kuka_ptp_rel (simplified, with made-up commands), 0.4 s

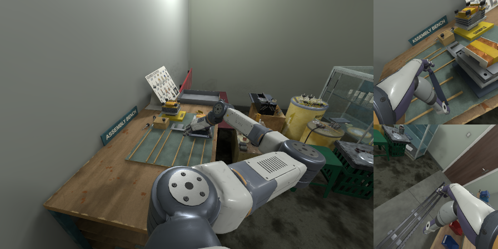R joints 96 15 -73 84 -121 94 -117, 625 1 275, 0 0 -100, 100 0 0, 96, tips 15 -12 123, 21 106 124, 4 106 125, -13 107 122, -28 104 102. L joints 78 18 92 93 -104 -57 57, 201 749 84, 2 21 -98, 92 -39 -6, 96, tips 16 20 119, 21 -112 121, 3 -98 124, -12 -112 118, -28 -110 98. Torso joints 672. Base. Head 83 31. Camera 61 89 556, 10 85 -52, 99 -12 0

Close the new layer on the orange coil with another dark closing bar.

L: PTP_REL {A1 0.88, A2 10.65, A3 -4.35, A4 -19.02, A5 -4.15, A6 -6.01, A7 8.13}
L: GRIP(94.9)
